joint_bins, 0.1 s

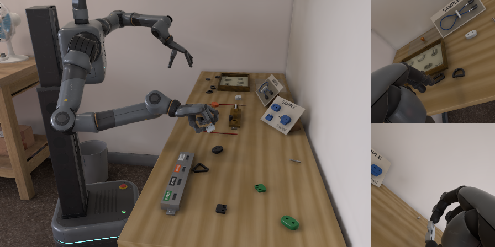R joints -22 33 13 118 -6 -34 42, 510 -518 88, 54 -27 -79, 74 -29 61, 15, tips 17 24 108, 26 67 109, 6 44 68, -13 42 61. L joints 60 86 -54 120 -113 65 -125, 520 198 149, 0 0 -100, -100 0 0, 96, tips 17 13 122, 29 -106 123, 6 -107 125, -18 -107 121. Torso joints 592. Base. Camera 230 -1585 592, 16 90 -40, 98 -18 -2

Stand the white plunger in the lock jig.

129 120 131 131 126 122 135 32 128 128 128 128 128 128 128 128 128 128 128 128 129 128 129 128 129 129 127 255 128 128 128 128 128 128 128 128 128 128 128 128 126 128 128 128
